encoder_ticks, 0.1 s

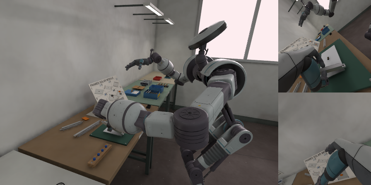R joints 24 65 30 138 -115 61 -80, 609 -338 1165, 49 76 -43, 82 -57 -9, 119, tips 21 -14 152, 30 130 154, 6 130 155. L joints 103 56 -83 95 125 -58 -80, 711 180 860, 11 -23 -97, 18 96 -21, 5, tips 24 -39 133, 27 -74 135, 8 -56 78. Torso joints 396. Camera 549 1076 1385, 0 -95 -30, -100 -1 4
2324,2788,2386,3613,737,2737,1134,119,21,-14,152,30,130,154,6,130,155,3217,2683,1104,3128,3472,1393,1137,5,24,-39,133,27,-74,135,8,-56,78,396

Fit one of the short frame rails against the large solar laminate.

2323,2787,2388,3613,739,2737,1133,119,21,-14,152,30,130,154,6,130,155,3202,2654,1116,3050,3508,1311,1065,0,25,-46,130,28,-67,132,9,-56,79,396
